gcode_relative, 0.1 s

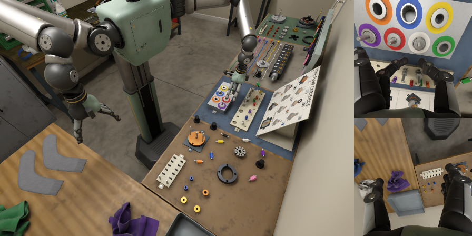R 324 -455 1268, 0 0 -100, 0 100 0, 126, tips 0 -75 145, 23 74 147, 0 74 147, -23 74 147. L 474 328 969, 0 -6 -100, -23 97 -6, 20, tips 0 20 145, 23 -97 134, 0 -18 147, -23 -101 131. Base. Camera 822 -515 1789, -46 42 -78, 73 68 -6

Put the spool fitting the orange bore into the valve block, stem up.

T1 G91 G1 X0.4 Y-0.4 Z-0.2
T2 G91 G1 X18.1 Y-1.0 Z1.2 A0.2 B0.0 C1.7 S20.7
T2 M100 (index) 0.0 -1.8 -2.2
